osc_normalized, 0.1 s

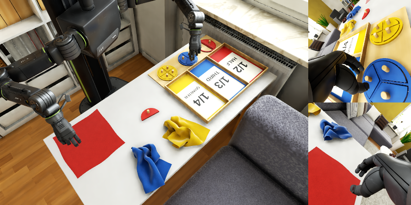R 327 -524 132, 0 0 -100, 92 -39 0, 28, tips 12 19 104, 20 59 106, 5 59 106, -8 34 55, -18 32 50. L 530 213 53, 7 3 -100, -36 93 0, 29, tips 12 -19 105, 20 -60 106, 5 -60 105, -9 -34 55, -18 -33 50. Base. Camera 834 -699 926, -31 49 -81, 87 48 -5

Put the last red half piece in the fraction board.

[0.000, 0.000, 0.000, 0.000, 0.000, 0.000, 0.31, 0.000, 0.000, 0.000, 0.000, 0.000, 0.000, 0.000, 0.000, 0.000, 0.000, 0.000, 0.000, 0.000, 0.000, 0.000, 0.000, 0.000, 0.000, 0.000, 0.000, 0.000, 0.29, 0.000, 0.000, 0.000, 0.000, 0.000, 0.000, 0.000, 0.000, 0.000, 0.000, 0.000, 0.000, 0.000, 0.000, 0.000, 0.000, 0.000, 0.000]
